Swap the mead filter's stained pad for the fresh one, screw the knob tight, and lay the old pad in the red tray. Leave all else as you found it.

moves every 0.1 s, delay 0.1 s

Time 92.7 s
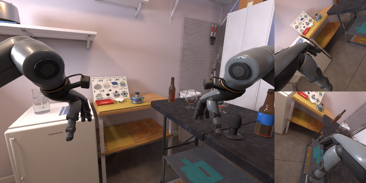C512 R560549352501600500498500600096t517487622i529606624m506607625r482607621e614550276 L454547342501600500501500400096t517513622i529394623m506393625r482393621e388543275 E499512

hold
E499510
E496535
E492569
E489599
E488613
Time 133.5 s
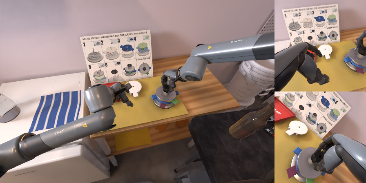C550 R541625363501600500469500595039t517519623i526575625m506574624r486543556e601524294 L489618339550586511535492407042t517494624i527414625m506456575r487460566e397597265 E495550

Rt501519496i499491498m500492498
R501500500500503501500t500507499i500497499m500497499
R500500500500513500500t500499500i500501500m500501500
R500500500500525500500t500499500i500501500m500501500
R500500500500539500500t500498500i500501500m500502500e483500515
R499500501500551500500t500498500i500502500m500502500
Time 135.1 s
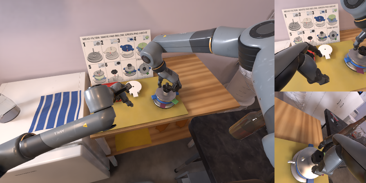C550 R541625363500600500585500447058t517509624i527584625m506583624r487540566e569544316 L489618339550586511535492407042t517494624i527414625m506456575r487460566e397597264 E495550

R501500499500555500500
R501500500500555500500
R500500500500555500500
R501500500500555500500e519512495
R501500500500554500500
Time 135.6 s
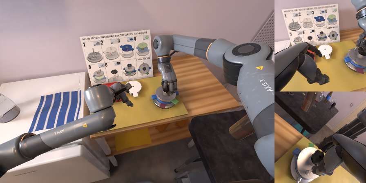C550 R540625363500600500507500400058t517509624i527584625m506583624r487540567e572554315 L489618339550586511535492407042t517494624i527414625m506456575r487460566e397597264 E495550

R501500500500554500500
R501499501500555500500
R501499501501555500500
R500499500501555500500
R500498499501555501500e547489468
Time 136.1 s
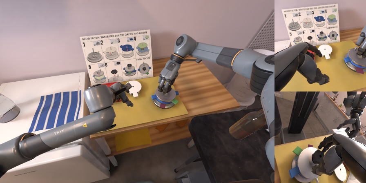C550 R541625363501600500418501443058t517509624i527584625m506583624r487540567e594555304 L489618339550586511535492407042t517494624i527414625m506456575r487460566e397597264 E495550

R500498500501556501500
R500499499501554500500
R499499499501544500500
R499499499501533501500
R499499500501518501500
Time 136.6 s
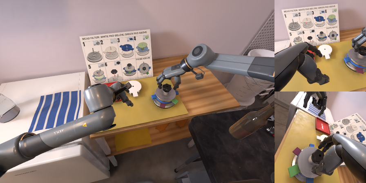C550 R541624363501600499405501533058t517509624i527584625m506583624r487540567e609546291 L489617339550586511535492407042t517494624i527414625m506456575r487460566e397597265 E495550

R499499500
hold
hold
Rt500503500i500497500m500498500
R500500499500497500500t500509500i499491500m500492500
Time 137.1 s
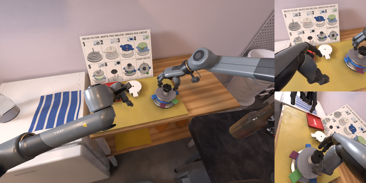C550 R541624363500600500409500541055t517510624i527583625m506582624r487540567e610545290 L489617339550586511535492407042t517494624i527414625m506456575r487460566e397597265 E495550

R500500499500487500500t500512500i499488500m500488500
R500500500500475500500t500503500i500499500m500499500
R500501501500461500500t501511498i500496499m500497499r500500498
R500501500500450500500t501522495i499490498m500491497r500500497
R500501500501446500500t502530492i499485497m500486496e464511532
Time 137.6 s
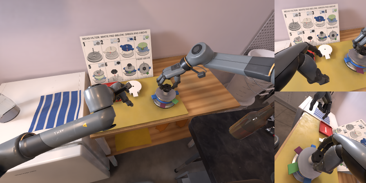C550 R541624363500600500403500477040t517520623i526576624m506577624r487540564e603552298 L489618339550586511535492407042t517494624i527414625m506456575r487460566e397597265 E495550

R499500500500445500500m500486496r500500497
R499501499500445500500t502530491i499483497m500483495r500500497
R499501499500444500500
R499501499500444499500r500500497
R499501498500444499500i499485497m500484496
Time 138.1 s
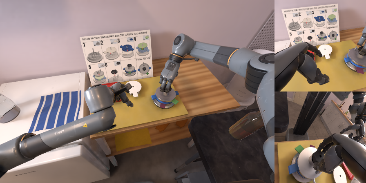C550 R541624363499600500461500408039t516520623i526574624m506575624r487540561e579556312 L489618339550586511535492407042t517494624i527414625m506456575r487460566e397597264 E495550

R499502498501444499500
R499502499501444499500t504531491i499487497m500486496r500501498
R499502499500444499500t503529492
R500502499500444499500t503528493i499488498m500487497r500501498
R500502499501444500500t502527493m500488497r500501499
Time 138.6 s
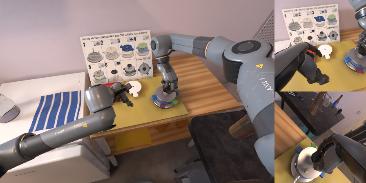C550 R541624364499600500560500420039t518519623i526574624m506575624r487541558e568549316 L489618339550586511535492407042t517494624i527414625m506456575r487460566e397597264 E495550

R500502499501444500500i499489498r500501499
R500502499501444500500t501526494r500501499e511472495
R501501499501444500500m500489497
R501501500501444500500t501525494
R501501500501444500500
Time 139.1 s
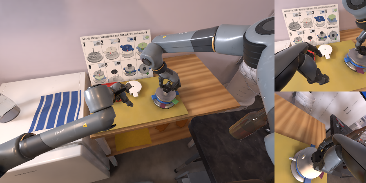C550 R541624363500600500599500511039t518519624i526574624m506575624r486542556e575534313 L489618339551586511535492407042t517494624i527414625m506456575r487460566e397597264 E495550

R501501500501444500500
R501501500500445501500
R501501500500445501500e533483478
R501501500501444501500
R501501500500444501500t501526493
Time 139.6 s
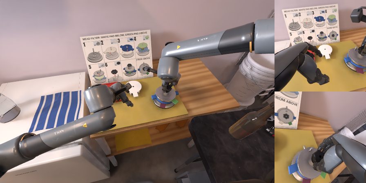C550 R540625363500600500540500592039t517519624i526574624m506575624r486542556e591525303 L489618339551586511535492407042t517494624i527414625m506456575r487460566e397597265 E495550

R501500500500446501500
R502501500500455501500
R502501500500466501500
R501500501501481501500e505498494
hold
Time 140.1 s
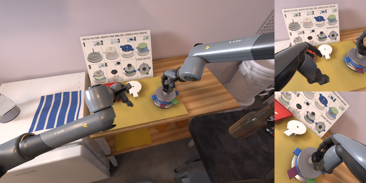C550 R540624363501600500469500595039t517519623i526574624m506575624r486542556e601524294 L489618339550586511535492407042t517494624i527414625m506456575r487460566e397597265 E495550

hold
hold
R501500501t500514497i500494499m500494498
R501500501499503501500t500501500i500500501m500499500
R501500501499513501500t500499500i500501500m500501500
R501500501500524500500t500499500i500502500m500502500
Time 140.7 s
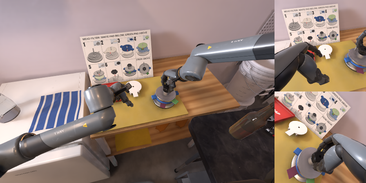C550 R541625363500600499481501598043t517517624i526576625m506576624r486542556e600524295 L489618339550586511535492407042t517494624i527414625m506456575r487460566e397597264 E495550

R500500500500537500500t500499500m500502500
R499500500500548500500t500498500i500502500m500503500e476502521
R498500500500552499500t500491500i501508500m500508500r500499504
R498500501500552499500t500491500i501507500m500506500r500498506
R499501500500552499500t500495500i500504500r500498508
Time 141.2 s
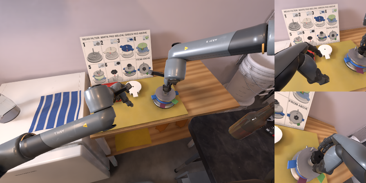C550 R541625363500600500565500576059t517508624i527584625m506583624r487541561e589526305 L489618339550586511535492407042t517494624i527414625m506456575r487460566e397597264 E495550

R499500499500553499500
R499501499500553500500t500501500r500500504e467517519
R499501499499552500500t500501500
R499500499499552499500t500501500
R500500500499552499500r500500501
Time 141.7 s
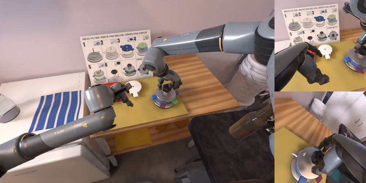C550 R541624363500600500600500498058t517509624i527584625m506584624r487540566e573536314 L489618339550586511535492407042t517494624i527414625m506456575r487460566e397597264 E495550

R500501500500552500500
R501501499500552500500
R501501499499552500500
R500501500499551500500
R500500500500551500500
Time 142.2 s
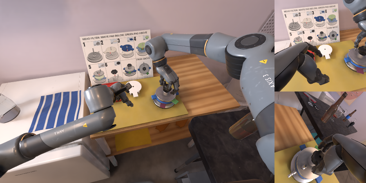C550 R540624363500600500553500415058t517509624i527584625m506584624r487540567e567549316 L489618339550586511535492407042t517494624i527414625m506456575r487460566e397597264 E495550

R501500500500551499500
R502500500500552499500
R501500500500552500500e527507491
R501499500501552500500
R501499500501551500500
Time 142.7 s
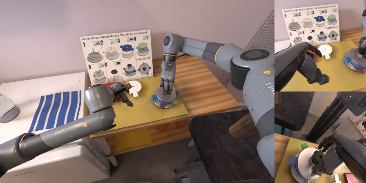C550 R541625363501600500451500413058t517509624i527584625m506584624r487540567e578556312 L489618339550586511535492407042t517494624i527414625m506456575r487460566e397597264 E495550

R500499500500552501500
R500499500500552501500
R500499500501552500500
R500499500501550500500
R500498499501542500500
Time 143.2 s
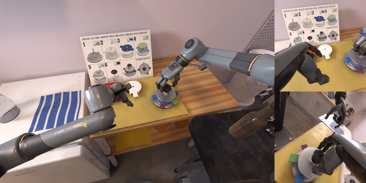C550 R541625363501600499401501490058t517509624i527584625m506584624r487540567e601553299 L489618339550586511535492407042t517494624i527414625m506456575r487460566e397597264 E495550

R499499499501531501500e520487482
R499500499501517501500
hold
R500500500
hold
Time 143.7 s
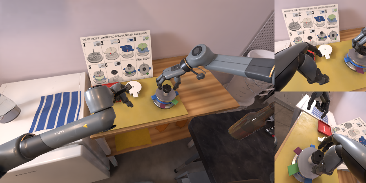C550 R541625363500600500401500512058t517509624i527584625m506584624r487540567e607550294 L489619339550586511535492407042t517494624i527414625m506456575r487460566e397597264 E495550

Rt500503500i500497500m500497500
Rt500508500i499492500m500492500
R500500499500497500500t500512500i499488500m500488500
R500500500500488500500t500503500i500497500m500497500
R500501500500477500500t500507499i500497499m500498499r500500499
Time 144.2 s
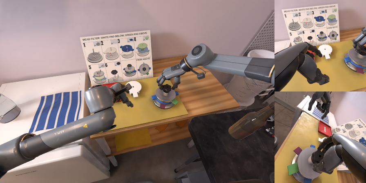C550 R540625363500600500400500503043t517516624i526576625m506576625r487540567e605551295 L489619339550586511535492407042t517494624i527414625m506456575r487460566e397597264 E495550

R500501500500463500500t501518496i499492498m500493497r500500497
R500501500500453500500t502530492i499485497m500486496
R500500500500449500500i499484497r500500497
R499500499501448500500t503530492i499482497m500484496r500500497
R499501499501448500500t503530491r500500497
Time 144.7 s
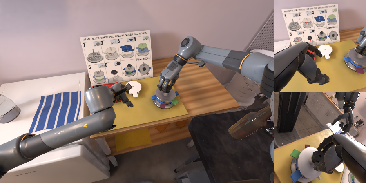C550 R541625363499600500431500428039t516519623i526575624m506575624r487540563e588556308 L489619339550586511535492407042t517494624i527414625m506456575r487460566e397597264 E495550

R500501499500448499500r500500497
R500501499500447499500m500486496r500500497
R500502499501447499500t504529492i499485497m500487496
R500502499501447499500t503528493i499486497r500501498
R500502499501448499500t503526493i499487497m500488497r500501498
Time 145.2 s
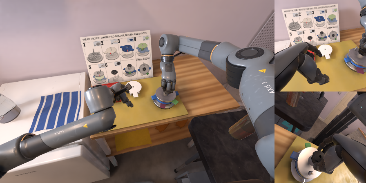C550 R541625363499600500522500402039t517518623i526575625m506574624r487541559e570553315 L489619339550586511535492407042t517494624i527414625m506456575r487460566e397597264 E495550

R500502499501447499500t502525494m500490497
R500502499501447500500t502524494i499488497r500501499
R500501499500447500500i499488498
R500501500500447500500t502523495m500491498r500501499e508473496
R501501500501448500500t501525494m500490497
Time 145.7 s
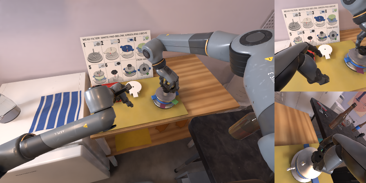C550 R540624363500600500593500464039t518518623i526575624m506574624r487542557e570541315 L489618339550586511535492407042t517494624i527414625m506456575r487460566e397597264 E495550

R501501500501448500500t501526493i499487497m500489497
R500501500500448500500
R501501500500448501500
R501501500500448501500
R500500500500448501500t503527493i499487498
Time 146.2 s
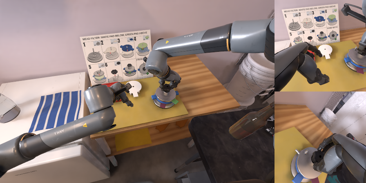C550 R541624363500600500582500558039t517518623i526575624m506573624r486543556e582529309 L489618339551586511535492407042t517494624i527414625m506456575r487460566e397597265 E495550

R501500500500448501500
R501500500501448501500e532489476
R501500500500448501500
R501500500500450501500
R501500500500458501500
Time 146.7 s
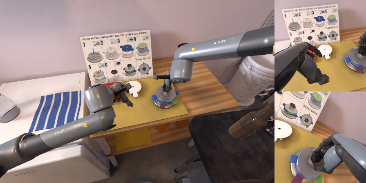C550 R540625363501600500490500600039t517519623i526575625m506574624r486543556e598525297 L489618339550586511535492407042t517494624i527414625m506456575r487460566e397597264 E495550

R501500500500469501500
R501499501500483501500t502525494
R501497501
hold
Rt501518496i499490498m500492498
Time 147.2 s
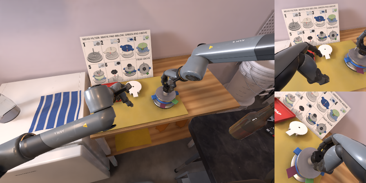C550 R541624363500600500468500595039t517519623i526575625m506574624r486543556e602524293 L489618339550586511535492407042t517494624i527414625m506456575r487460566e397597264 E495550

Rt501517497
hold
R500499500
R501495500t502519496
R503490501500501500500t502520496
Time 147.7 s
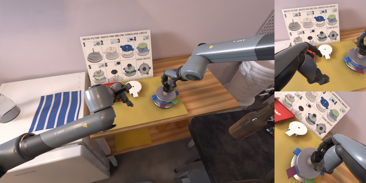C550 R541622363500600500469500595040t517518623i526575624m506574624r486543556e602524293 L489618339550586511535492407042t517494624i527414625m506456575r487460566e397597264 E495550

R514488502500505500500t502521495i499490498
R527489503500509500500t502525494i499487498m500489497
R539496503500513500500t502522495i499489498m500491497e513498483
R548504504500515500500m500490497e512500484
R547514505500515500500
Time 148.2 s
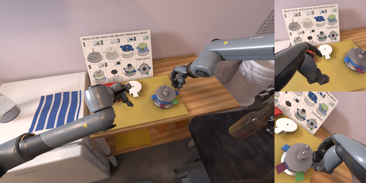C550 R559621365499600500490500599039t517519623i526575625m506574624r486543556e608523286 L489618339550586511535492407042t517494624i527414625m506456575r487460566e397597264 E495550

R543523505500515500500 L502500502
R538533504500513499500t503523495i499488498 L509502506
R533539503500511499500 L517505511
R525541502500508500500 L526506516
R516539502500506500500t503526493i499486497m500488496 L533508520
